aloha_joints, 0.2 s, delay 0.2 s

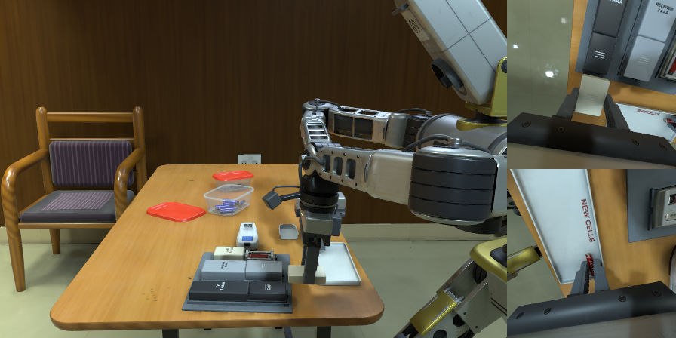R joints 97 47 -105 129 -92 79 -1, 326 -148 20, 0 0 -100, 99 -12 0, 10. L joints 99 31 -99 111 91 -82 71, 405 75 64, 10 -2 -99, -16 -99 0, 45. Torso joints 228. Base. Camera 593 825 438, -11 -97 -23, -99 12 0
[1.735, 0.533, -1.721, 1.940, 1.583, -1.424, 1.241, 0.41, 1.699, 0.816, -1.840, 2.252, -1.611, 1.375, -0.017, 0.09, 0.228, 0.000, 0.000, 0.000]

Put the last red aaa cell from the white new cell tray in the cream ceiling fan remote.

[1.736, 0.533, -1.721, 1.940, 1.583, -1.424, 1.242, 0.32, 1.722, 0.815, -1.843, 2.255, -1.590, 1.376, -0.019, 0.06, 0.228, 0.000, 0.000, 0.000]
